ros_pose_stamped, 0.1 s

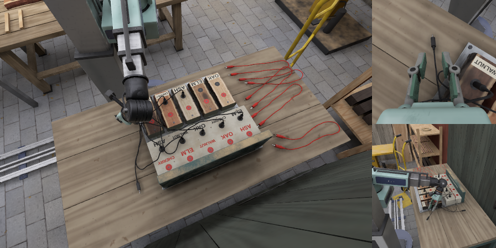R -36 -472 905, -47 40 -79, 66 76 0, 30. Base. Camera 183 -859 1606, 5 41 -91, 99 -13 -1
pose: {position: {x: -0.0363, y: -0.4722, z: 0.9055}, orientation: {x: -0.332, y: -0.886, z: -0.112, w: 0.306}}
gripper: {position: 0.0297}
base: {forward: 0.0000, left: 0.0000, turn_left: 0.000}

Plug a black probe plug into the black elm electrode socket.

pose: {position: {x: -0.0414, y: -0.4691, z: 0.9019}, orientation: {x: -0.330, y: -0.887, z: -0.110, w: 0.304}}
base: {forward: -0.0020, left: -0.0004, turn_left: 0.000}
